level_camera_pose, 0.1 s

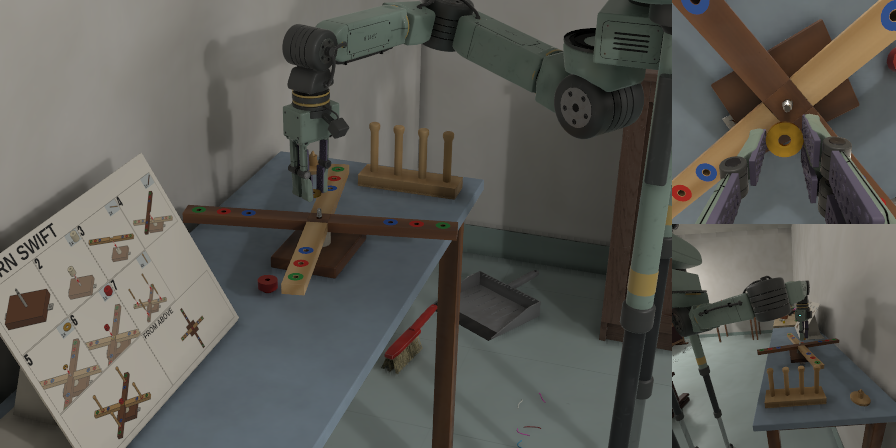R -46 774 1737, 0 100 0, -77 0 -64, 30. Base. Camera 898, 0 44 90, 100 1 0
R489694684500600500423500436030 B500500500

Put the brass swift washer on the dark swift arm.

R489695683500600500425500434001
